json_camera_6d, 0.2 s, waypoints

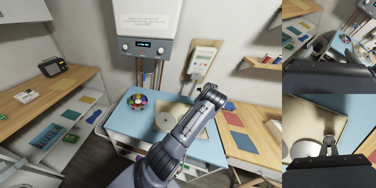R 497 124 821, 0 75 66, 98 -14 16, 12. L -454 245 326, 14 -28 95, 94 -28 -22, 110. Base. Head -41 41. Camera 1487, 0 -75 -66
{"right": {"position": [0.497, 0.124, 0.821], "rotation": [-0.211, -0.647, 0.733, 0.978, -0.140, 0.157], "gripper": 0.012}, "left": {"position": [-0.454, 0.245, 0.326], "rotation": [-0.324, -0.918, -0.226, 0.935, -0.275, -0.223], "gripper": 0.110}, "base": [0.000, 0.000, 0.000], "head": [-0.720, 0.721]}

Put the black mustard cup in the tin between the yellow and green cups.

{"right": {"position": [0.496, 0.136, 0.830], "rotation": [-0.210, -0.647, 0.733, 0.978, -0.140, 0.157], "gripper": 0.012}, "left": {"position": [-0.454, 0.245, 0.326], "rotation": [-0.325, -0.918, -0.227, 0.935, -0.276, -0.223], "gripper": 0.110}, "base": [0.000, 0.000, 0.000], "head": [-0.719, 0.721]}
